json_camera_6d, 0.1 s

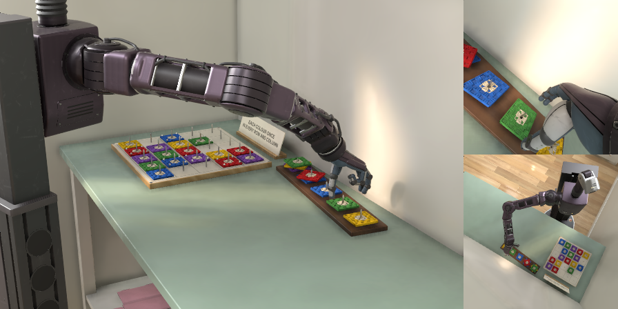R 269 85 1687, 2 94 34, 92 -15 36, 69, tips 12 -2 104, 20 80 105, 5 80 105, -8 34 56, -18 33 50. Base. Camera 717, -1 -94 -34
{"arm": {"position": [0.269, 0.085, 1.687], "rotation": [-0.385, -0.312, 0.868, 0.923, -0.146, 0.357], "gripper": 0.069, "thumb": [0.012, -0.002, 0.104], "index": [0.020, 0.080, 0.105], "middle": [0.005, 0.080, 0.105], "ring": [-0.008, 0.034, 0.056], "little": [-0.018, 0.033, 0.050]}, "base": [0.000, 0.000, 0.000]}

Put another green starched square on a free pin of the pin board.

{"arm": {"position": [0.270, 0.104, 1.692], "rotation": [-0.385, -0.312, 0.869, 0.923, -0.145, 0.357], "gripper": 0.069, "thumb": [0.012, -0.002, 0.104], "index": [0.020, 0.081, 0.105], "middle": [0.005, 0.080, 0.105], "ring": [-0.008, 0.034, 0.055], "little": [-0.018, 0.033, 0.050]}, "base": [0.000, 0.000, 0.000]}
